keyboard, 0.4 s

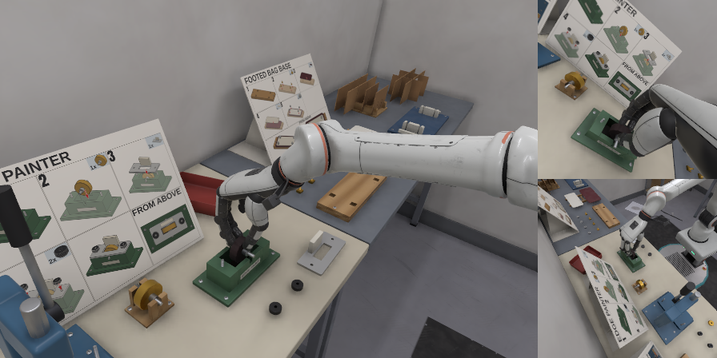R -14 550 617, 0 100 0, -82 0 57, 13, tips 21 49 176, 34 82 178, 8 83 177, -14 60 80, -31 60 72. Camera 643, 4 54 84, 100 -8 0

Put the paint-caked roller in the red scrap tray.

> a2 r49 w4 x13 ring -1 1 -1
